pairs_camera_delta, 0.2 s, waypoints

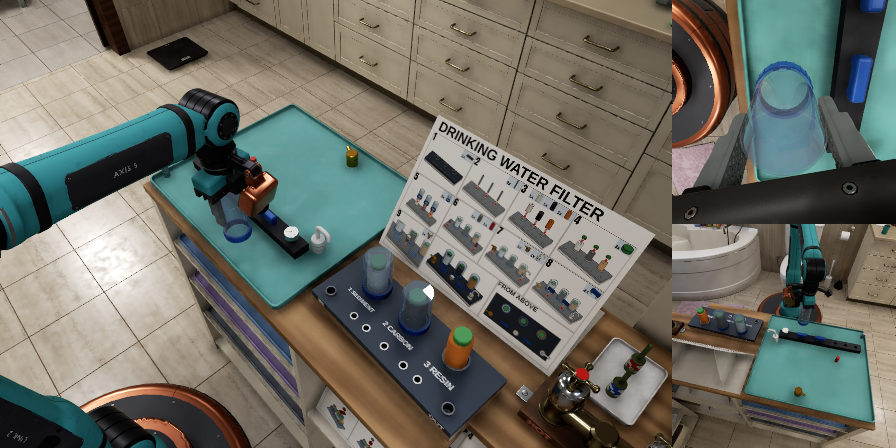R -209 -28 1009, 3 67 74, 58 -62 54, 55. Camera 844, -3 -67 -74

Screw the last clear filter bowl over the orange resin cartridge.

position x=+40 y=+9 z=-58 rotation rx=-0.4 ry=-8.6 rz=-9.4 grip=-10
